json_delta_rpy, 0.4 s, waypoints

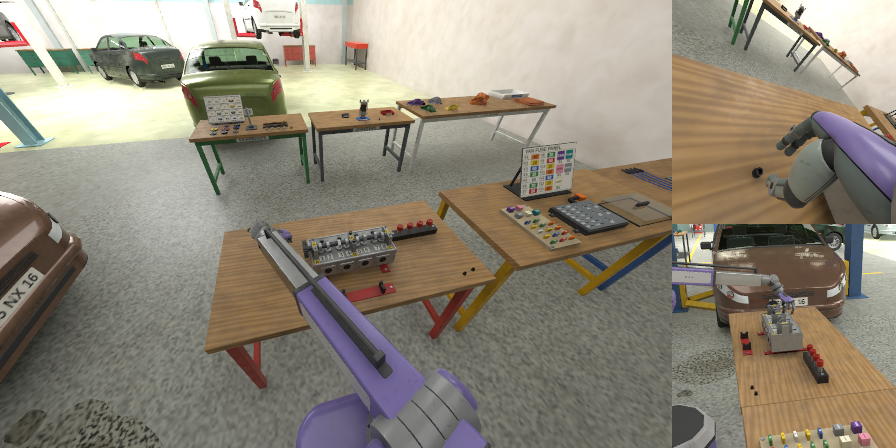R 846 222 77, 0 0 -100, 72 -70 0, 36, tips 15 22 122, 24 73 123, 7 73 123, -9 31 78, -18 32 70. Base. Camera 38 152 905, 72 -18 -67, -25 -97 0

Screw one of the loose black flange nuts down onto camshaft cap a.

{"arm": {"position": {"x": 1.2, "y": 3.9, "z": -31.0}, "rotation": {"roll": 0.1, "pitch": 0.0, "yaw": -1.0}, "thumb": {"thumb_x": 0.1, "thumb_y": -0.2, "thumb_z": 0.0}, "index": {"index_x": 0.0, "index_y": 0.1, "index_z": 0.0}, "middle": {"middle_x": 0.0, "middle_y": 0.1, "middle_z": 0.0}, "ring": {"ring_x": -0.3, "ring_y": 0.3, "ring_z": -1.2}, "little": {"little_x": 0.2, "little_y": 0.1, "little_z": 0.4}}, "base": {"forward": -0.1, "left": -0.1, "turn_left": 0.0}}
